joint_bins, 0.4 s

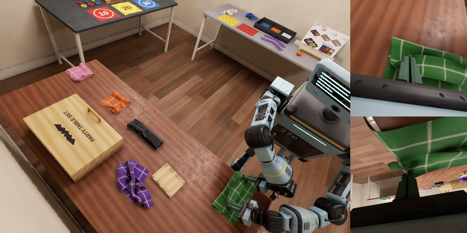R joints 119 -5 -123 92 96 -103 6, 392 -85 41, -1 -72 -69, 100 -1 0, 2. L joints 86 6 -63 58 88 -60 -55, 595 -87 39, 0 -72 -69, -100 0 0, 2. Torso joints 403. Base. Camera 1092 -286 1005, -57 -29 -76, -63 75 19

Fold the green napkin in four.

125 125 127 122 127 128 127 2 126 129 129 127 128 128 125 10 128 128 128 128
